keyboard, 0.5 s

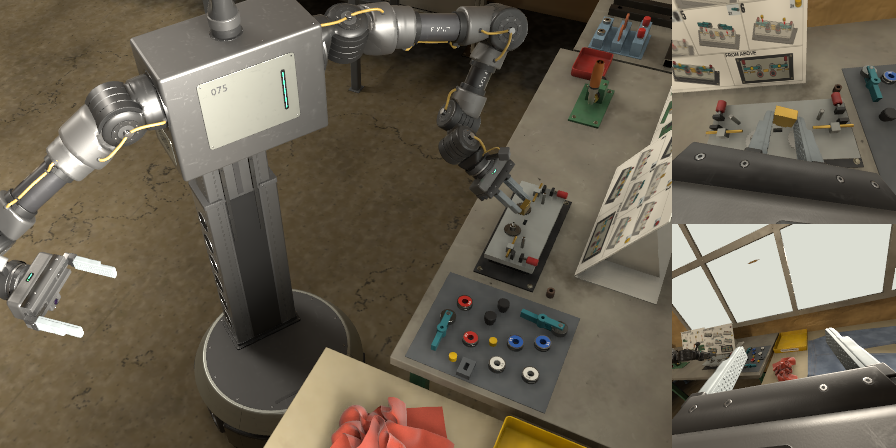R -447 972 751, 96 7 -26, -27 5 -96, 110. L 383 1310 1270, 71 62 -34, -59 26 -77, 29. Camera 1435, -3 73 68, 100 5 0

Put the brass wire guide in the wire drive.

L> d8 f28 w11 k12 q8 j4 x29
